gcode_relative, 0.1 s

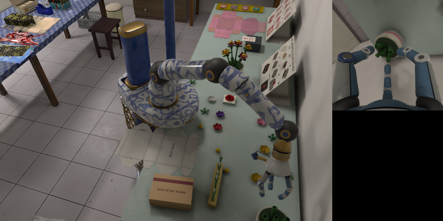R 734 13 170, 28 -34 -90, 37 90 -22, 54, tips 0 -42 147, 28 16 147, -28 16 147. Base. Camera 892 -553 1085, -59 40 -70, 60 80 -5

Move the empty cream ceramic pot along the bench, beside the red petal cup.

G91 G1 X6.6 Y1.8 Z-6.1 A-0.5 B-0.4 C0.2 S34.8
M100 (thumb) 0.0 4.3 0.4
